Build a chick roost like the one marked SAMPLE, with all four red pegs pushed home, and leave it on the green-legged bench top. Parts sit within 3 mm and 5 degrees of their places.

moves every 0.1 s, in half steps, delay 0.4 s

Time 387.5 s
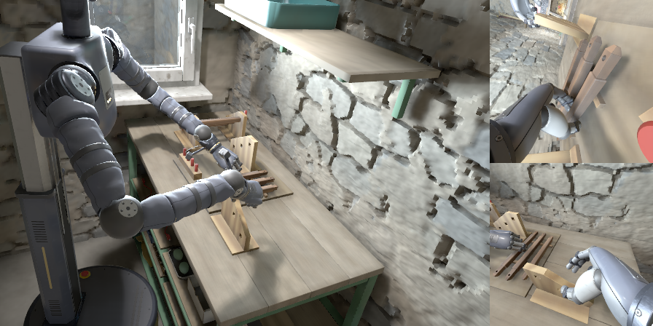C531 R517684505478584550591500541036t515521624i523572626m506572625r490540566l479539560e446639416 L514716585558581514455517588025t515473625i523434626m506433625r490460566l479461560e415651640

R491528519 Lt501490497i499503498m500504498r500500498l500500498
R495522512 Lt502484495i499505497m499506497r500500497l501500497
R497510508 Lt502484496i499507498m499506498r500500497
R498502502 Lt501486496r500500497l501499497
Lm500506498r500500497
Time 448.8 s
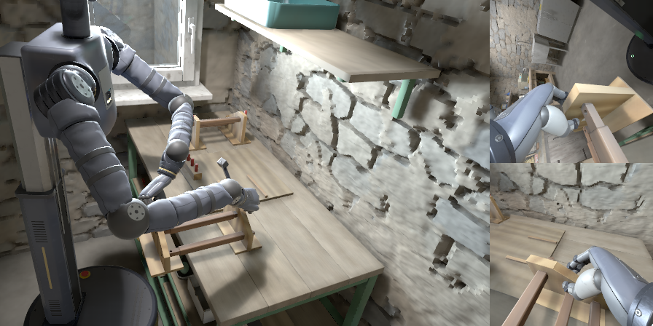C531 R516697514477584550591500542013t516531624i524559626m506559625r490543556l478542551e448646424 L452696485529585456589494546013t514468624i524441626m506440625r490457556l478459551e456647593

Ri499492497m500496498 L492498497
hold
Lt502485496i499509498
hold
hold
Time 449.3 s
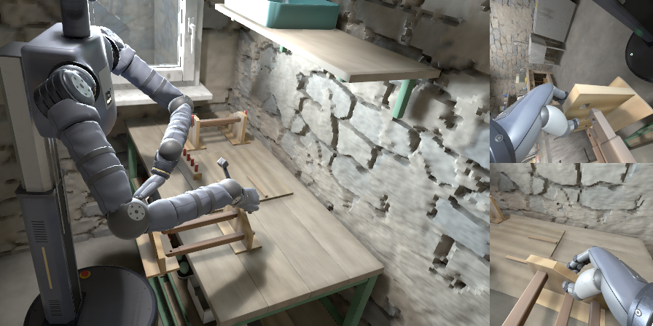C531 R516697514477584550591500542013t516531624i524559626m506559625r490543556l478542551e448646424 L449696482532584456589490545013t514469624i524441626m506440625r490457556l478459551e456647590

L502498502
L504500506498498504500
R502504502 L505502508496496506500
L503502508496496506500
R502504502 L502500506498496504500
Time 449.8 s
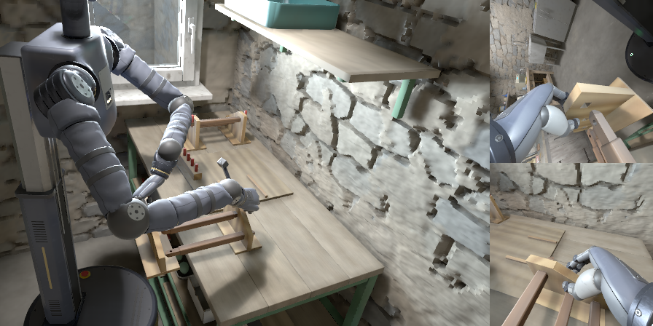C531 R516697514477584550591500542013t516531624i525559626m506560625r490543556l478542551e448646424 L448696483532584456589490545013t515469624i525441627m506440625r490457556l478459551e456647590

R504504502 L504500506498496504500
L508500505498498504500i498510496m500506498
L511500507498498504500
L511500507
L511500507
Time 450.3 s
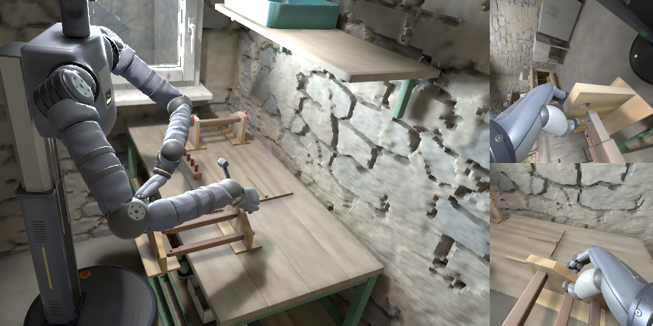C531 R516697514477584550591500542013t516531624i525558626m506559625r490543556l478542551e448647425 L449696484529585456587495548013t515469624i525441627m506440625r490457556l478459551e455648593

L515498507
L515498509
L513498509
R502504502 L513498507
L510500505
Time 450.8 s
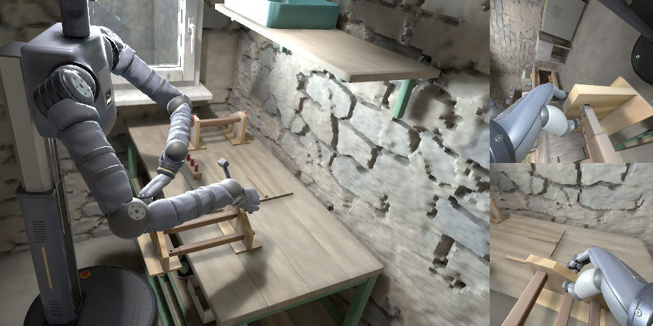C531 R516697514477584550591500542013t516531624i525558626m506559625r490543556l478542551e448647425 L452697486528585455587498549013t514469625i525441626m506440625r490457556l478459551e454648595

L508500503
hold
hold
L500498500502500496500
L494498495502500494500
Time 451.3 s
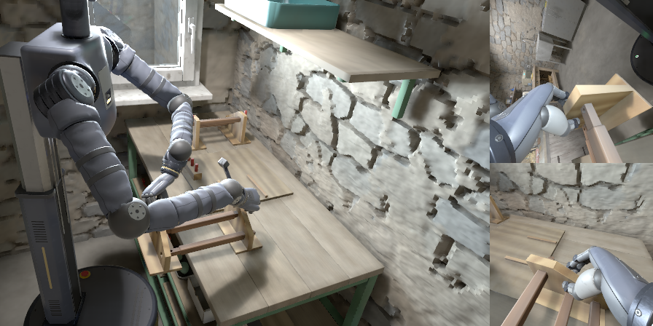C531 R517697514478584550591500542013t516531624i525559626m506560625r490543556l478542551e448647425 L454697487527585455587498549013t515468624i525440626m506440625r490457556l478459551e455648596

L489496493502500494500
L485494491502500494500
L485494491t502484495i497510497
L485494493500502496500
L487494493502502494500
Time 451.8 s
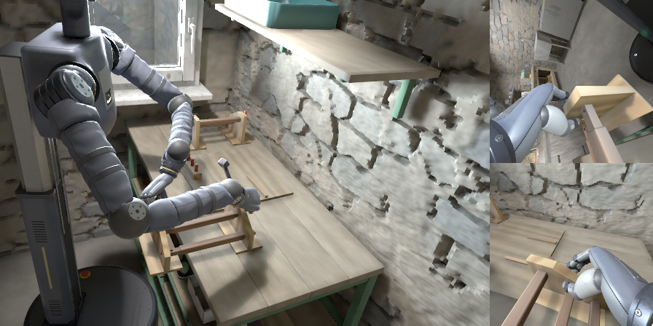C531 R517697514478584550591500542013t516531624i525559626m506560625r490543556l478542551e448647425 L453696486530585455587496549013t515469625i525441626m506440625r490457556l478459551e455648595

Rm500497499 L487494493e505494490
L492496497500500498500e506494496
L498498500
hold
hold
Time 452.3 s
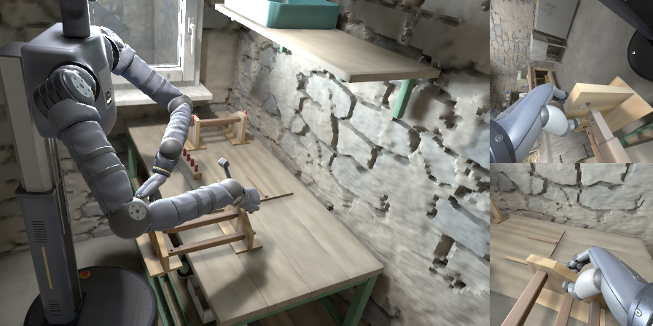C531 R517697514477584550591500542013t516531624i525559626m506560625r490543556l478542551e448647425 L450695484533584456587491548013t515468625i524440626m506440625r490457556l478459551e455648593

L502500504500502502500
L504502506498502506500
R502504502 L506502505498502506500
R504504502 L507502507498502506500
R504504502 L507502507498502506500
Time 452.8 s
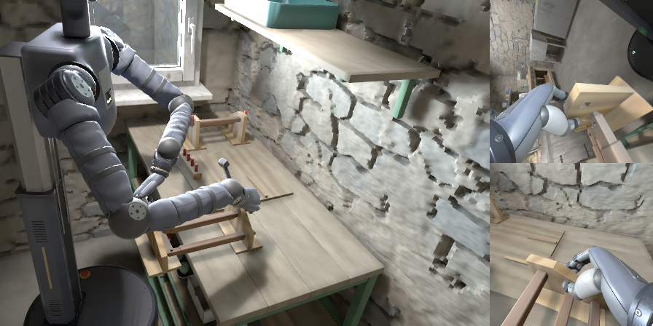C531 R517697514477584550591500542013t516531624i525559626m506560625r490543556l478542551e448647425 L449695483533583456587491548013t515468625i524440626m506440625r490457556l478459551e456647592

R504504504 L509502507498502506500
L511500507498502504500
L513498507
L515498509
L517498509
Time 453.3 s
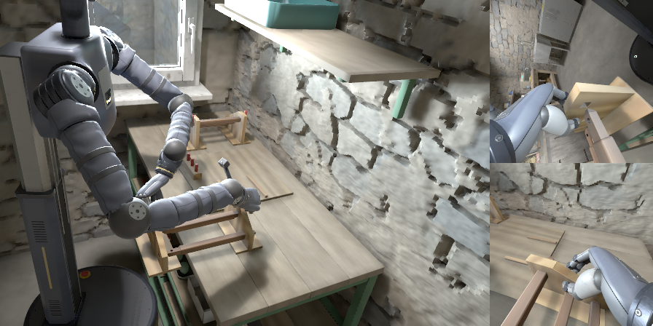C531 R517697514477584550591500542013t516531624i525559626m506560625r490543556l478542551e448647425 L450696485528585454588496546013t515468625i524441626m506440625r490457556l478459551e456647594

L515500509
L513500507
L510498505
hold
hold
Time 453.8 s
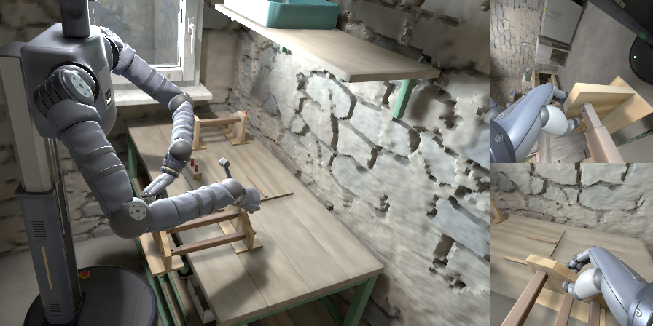C531 R517697514477584550591500542013t516531624i525559626m506560625r490543556l478542551e449647425 L454696487526585454589498546013t515468625i524440626m506440625r490457556l478459551e456647595

Ri497490496
hold
hold
hold
L496498496500500498500
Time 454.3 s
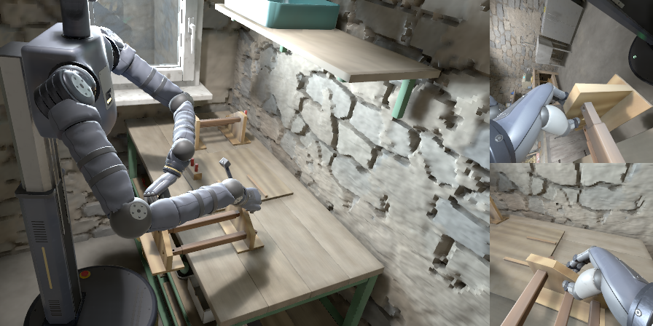C531 R518697515478584550591499542013t516532624i525560626m506561625r490543556l478542551e449647426 L455696488526585454589498546013t515468624i524440627m506439625r490457556l478459551e456646596

L489496493
L485494491502500496500
L485494491
L487494491502500496500
L489496491
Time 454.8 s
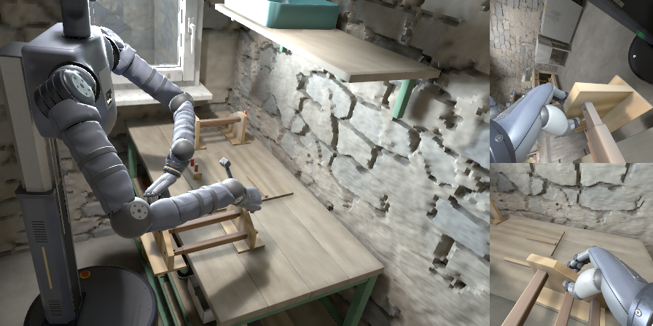C531 R518697515478584550591499542013t516533624i524560626m506561626r490543556l478542551e449647426 L455696487527585454589497546013t515468624i524440627m506439626r490457556l478459551e456647596

L489496491502500498500
L489496493502500498500
L494496496
Ri498489497m500494499
Lt501486495i498511496m500506497
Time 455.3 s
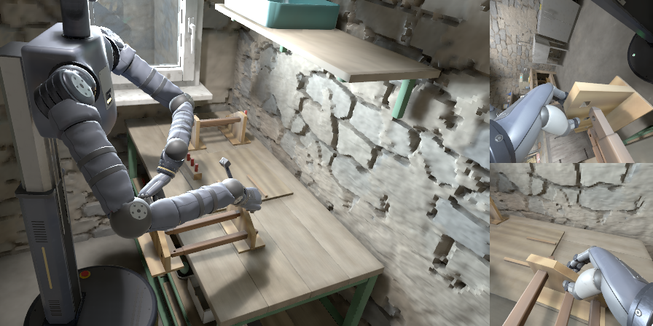C531 R518696515478584550591499541013t516533624i524560626m506561626r490543556l478542551e449647426 L452696485529584455589494546013t515468624i524440627m506439625r490457556l478459551e456646593

hold
L496498498
R500506502 L483498493
R504506504 L469498488
L459498487
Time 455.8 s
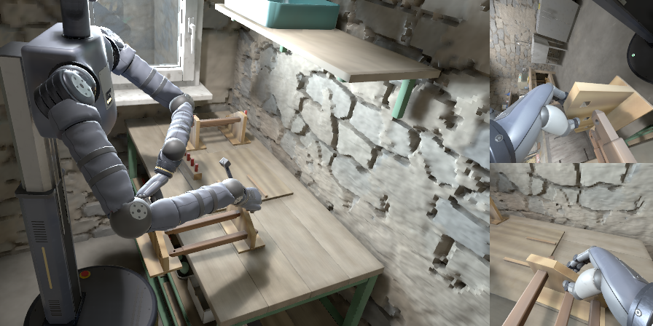C531 R518696515478584550591499541013t516533624i525560626m507561626r490543556l478542551e449647426 L450695484530584456589493546013t515468624i524440626m507440625r490457556l478459551e456646592

L454498496
L456496526
L461498557
L464498573
L464496577
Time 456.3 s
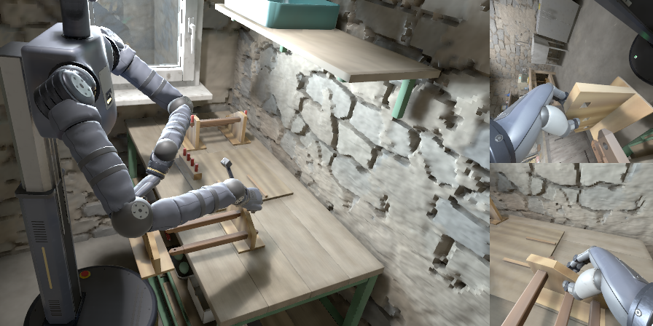C531 R519697515478584550591500541013t516532624i524560626m507560626r490543556l478542551e449647426 L443695481530584455589493546013t515469624i524441626m507440625r490457556l478459551e456648590

L464488581
Rm499495497 L467480587500502500500
L471472593
L476470598
L488476603500500502500
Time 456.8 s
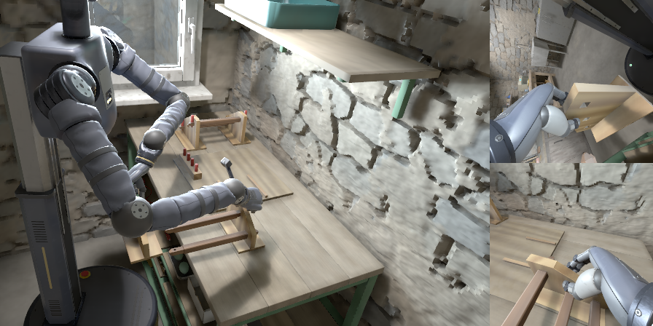C531 R519697515478584550591500541013t516532624i524560626m507560626r490543556l478542551e449647426 L433695498530584455588493546013t515469624i524441626m507440625r490457556l478459551e451649604

L502484604
L520492603498502502500
L536496599498502502500
L556498592
L571500581500500504500
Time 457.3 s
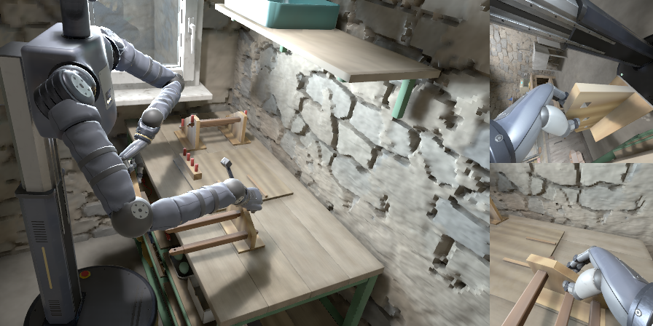C531 R519697515478584550591500542013t516532624i524560626m506560626r490543556l478542551e449647426 L427688525529584455589494546013t515469624i524441626m507440625r490457556l478459551e442640630

L582500570
L587500561498502502500
L584500551
L574502542
L544514523e511498493
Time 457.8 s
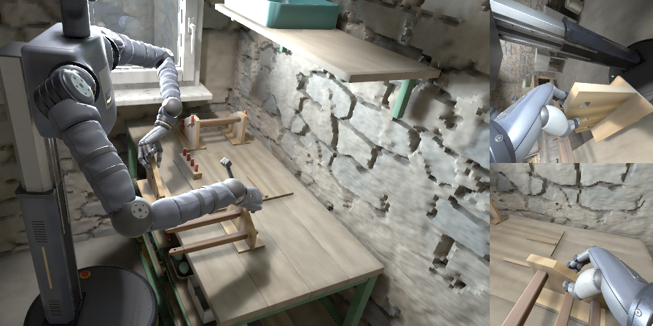C531 R519697515478584550591500541013t516532624i524560626m506561626r490543556l478542551e449647426 L440688550527584453589496545013t515469624i524441626m507440625r490457556l478459551e429623651

L515526507t500485495i499509497e511504491
L502520500
hold
hold
hold
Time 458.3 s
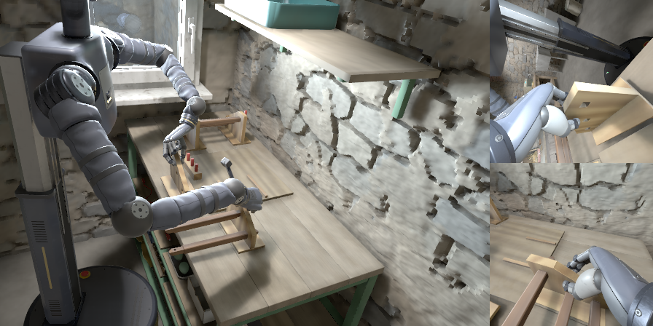C531 R519697515477584550591500542013t516532624i524560626m506560626r490543556l478542551e449647426 L458690561526584452590498544013t515469624i524441626m507440625r490457556l478459551e428620653

L500502500498498504500
L500506498497498508500
L500508498495498508500
L500508500496496506500
L500508500498498504500
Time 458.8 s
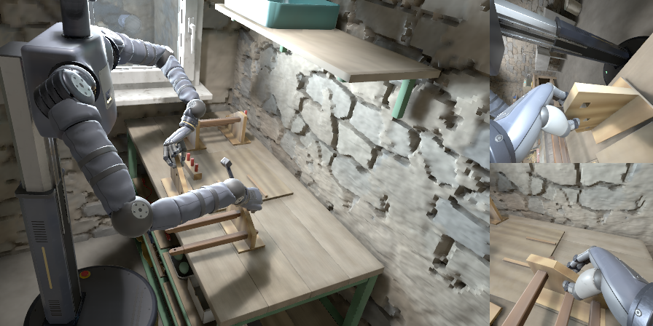C531 R519697515477584550591500542013t516532624i524560626m506560626r490543556l478542551e449647426 L458692561526584452590498544013t515469624i524441626m507440625r490457556l478459551e429621652

L500508500
hold
L500500500
hold
hold
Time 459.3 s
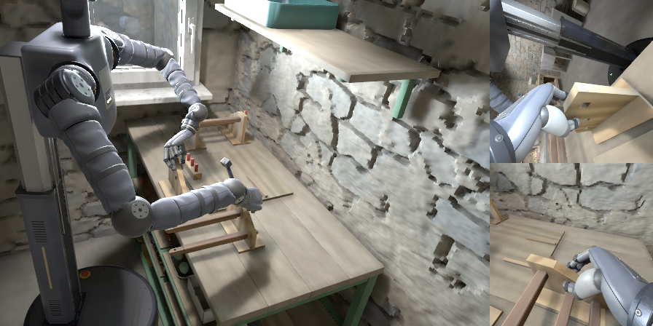C531 R519697515477584550591500542013t516532624i524560626m506560626r490543556l478542551e449647426 L458695560521584450589505546013t515469624i524441626m507440625r490457556l478459551e429623651

L500502500t501492498i499504499m499503499
Lt500499500i500499500m500500501
Lt500501500i500498500m500498500
Lt500502500i500497500m500497500
Lt500503500i500496500m500496500
Lt501508500i500489500m500493500r500501502l500501502
Lm500493500r500504503l501503503
Lt501503500i500494499r500502506l500502505
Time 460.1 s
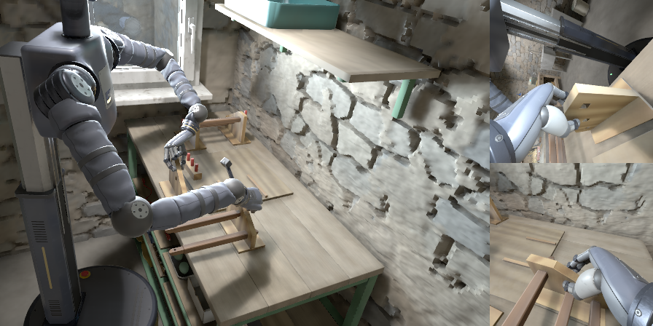C531 R519697515477584550591500542013t516532624i524560626m506560626r490543556l478542551e449647426 L458695560521584450589505546017t514471624i524440626m507438625r490457556l478459551e429623651

Lr500501504l500501503
Lr500500503l500500502
Lr500500502l501500502
Lr500500502
Lr500500502l501500502
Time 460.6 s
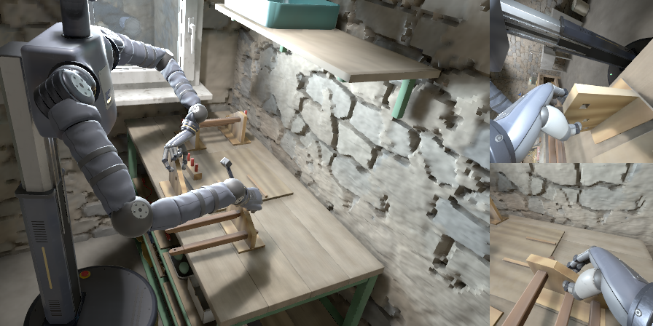C531 R519697515477584550591500542013t516532624i524560626m506560626r490543556l478542551e449647426 L458695560521584450589505546033t515478624i524429626m507430625r490460560l478461555e429624651

Lr500500502l500500502
Lr500500502
Lr500500502
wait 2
L498492504
L495478512
L492464521
L488456527
L493448515500494500500
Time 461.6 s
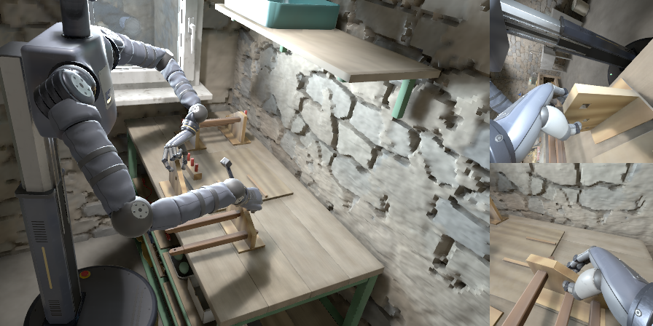C531 R519697515477584550591500542013t516532624i524560626m506560626r490543556l478542551e449647426 L458695560521584450589505546033t515477624i524429625m507429625r490460566l478461559e429624651

L507442485500484498500
L522446454502476498500e516482499
L532458429502470496500e541490483
L539464413502466496500
L541466408502466496500
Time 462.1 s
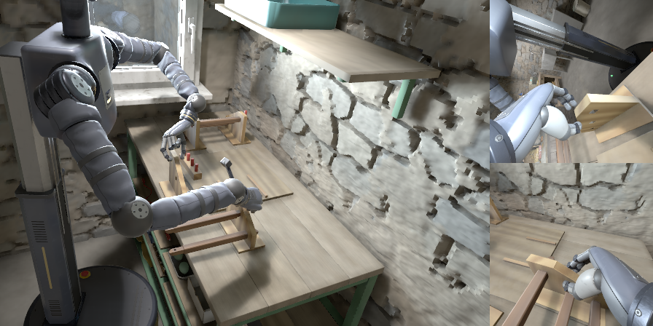C531 R519697515477584550591500542013t516532624i524560626m506560626r490543556l478542551e449647426 L456685565523584451588504548033t515477624i524429625m507429625r490460566l478461559e423618656

L539468411502466494500
L537472411502464494500
L533474411502464494500
L529480415502464494500
L524486420504464494500
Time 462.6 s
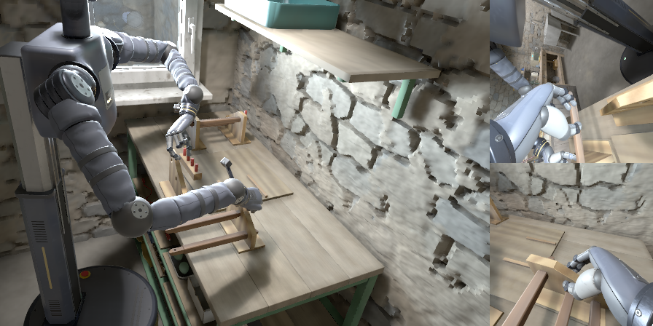C531 R519697515477584550591500542013t516532624i524560626m506561626r490543556l478542551e449647426 L465673546538584461571500570033t515477624i524429625m507429625r490460566l478461559e435616650

L518494426504464496500
L512500429504462496500
L510504431504462496500
L507512435506464496500
L501528444506466496500
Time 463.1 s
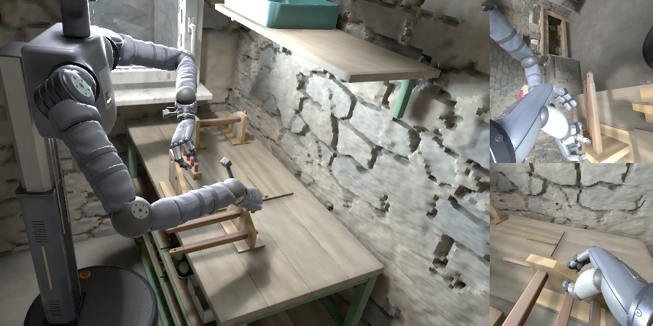C531 R519697515477584550591500542013t516532624i524560626m506561626r490543556l478542551e449647426 L474667524553582479544495590033t515477624i524429625m507429625r490460566l478461559e453619633

L494540450504466496500
L488546455504468498500
L487550459506470498500
L487552461506470498500
L485552463506470500500
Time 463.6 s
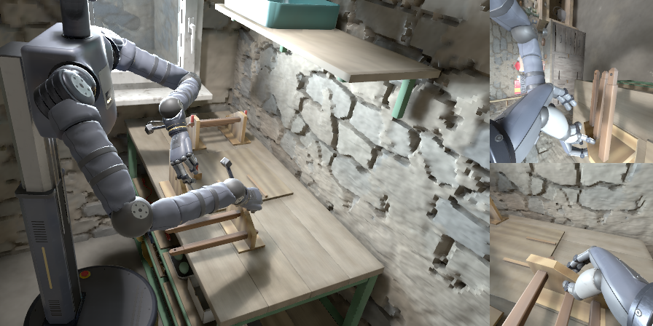C531 R519697515477584550591500542013t516532624i524560626m506561626r490543556l478542551e449647426 L476669507559581501512490599033t515477624i524429625m507429625r490460566l478461559e461633608

L485552465504472500500
L487552465504474498500e457550437
L487550467504474498500e437562439
L488544473504478500500e442552449
L490534481504484500500e457534461
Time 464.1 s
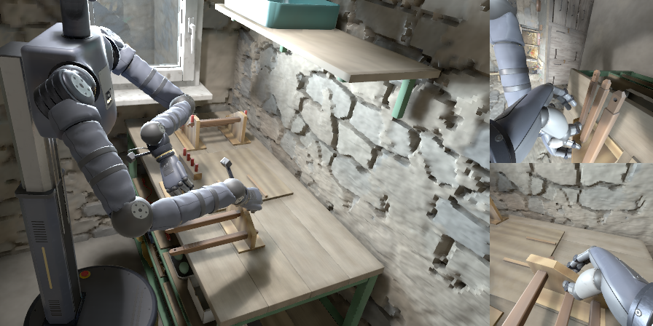C531 R519697515477584550591500542013t516532624i524560626m506561626r490543556l478542551e449647426 L473683496556580523482485597033t515477624i524429625m507429625r490460566l478461559e457647587

Rm500494497 L495520488502490498500e470522476
L498508494
hold
hold
L509512507
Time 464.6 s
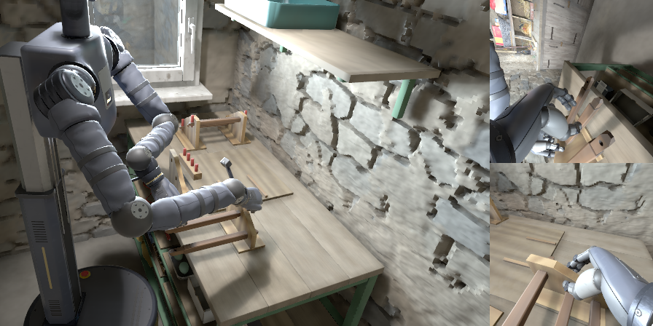C531 R519697515478584550591500542013t516532624i524560626m506561626r490543556l478542551e449647427 L469695488550578537461482590033t515477624i524429625m507429625r490460566l478461559e444659572

L517526515
L524534520
L524536518
L521532516
L515524511
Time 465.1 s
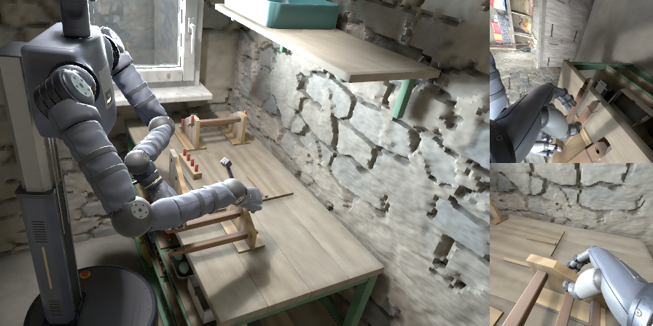C531 R519697515477584550591500542013t516532624i524560626m507560625r490543556l478542551e449647426 L470697488550578538459482590033t515477624i524429625m507429625r490460566l479461559e442661571

L508512505
hold
hold
hold
Lt500495500i499504500m499505500
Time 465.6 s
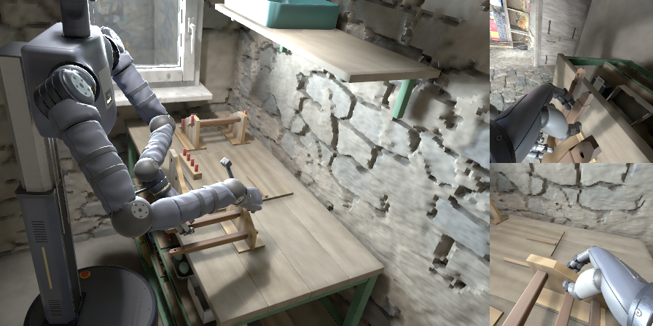C531 R519697515477584550591500542013t516532624i524560626m507560625r490543556l478542551e449647426 L475706493550578538459482590033t515477624i524429625m507429625r490460566l478461559e441662576

hold
Lt500495500i500504500m500505500
Lt500495500i500504500m500505500
Lt500496500i500504500m500505500
Lt499500500i500505500m500505500
Lt500497499i500501500m500502499
Lt500490497i500502499m500503498r500500498l500500499
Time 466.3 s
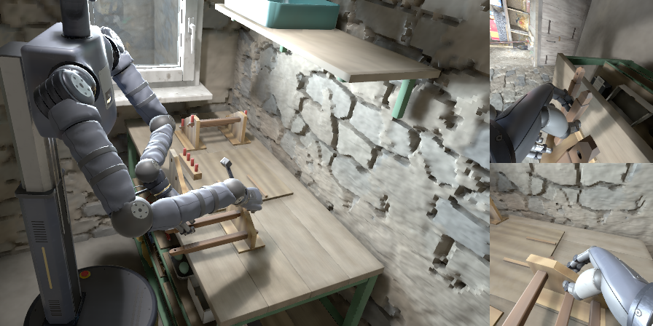C531 R519697515477584550591500542013t516532624i524560626m507560625r490543556l478542551e449647426 L476706493550578538459482590024t515472624i523433625m506434625r490460566l479461559e441662576

Lt501484495i499504498m500505497r500500497l501500497
Lt501485495i499506498m500506497r500500497
Lt501486496m500507497r500500497l501499497
Lr500500497
Lr500500497l500499498
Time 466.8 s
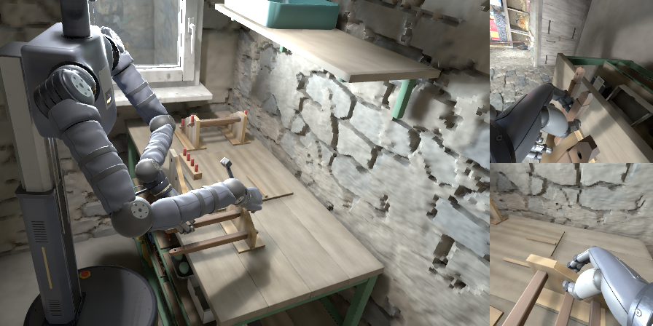C531 R519697515477584550591500542013t516532624i524560626m507560625r490543556l478542551e449647426 L476706493550578538459482590020t515471624i524435625m506437626r490460566l478461559e441662576

Lr500500497l500500498
hold
L500500500498500502500r500499497l500499498
L502496500
L502494498498498504500
L502492498498498504500r499499499l500499499
L504494498498498504500
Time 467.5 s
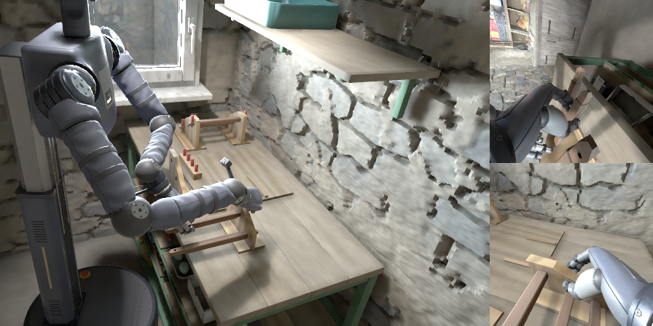C531 R519697515477584550591500542013t516532624i524560626m507560625r490543556l478542551e449647426 L476706493550578538459482590018t515469624i524435625m507437625r491460559l479460553e441662576

L504494498496498504500
L506494500r500498499
L508498505
L513500507
L512500505
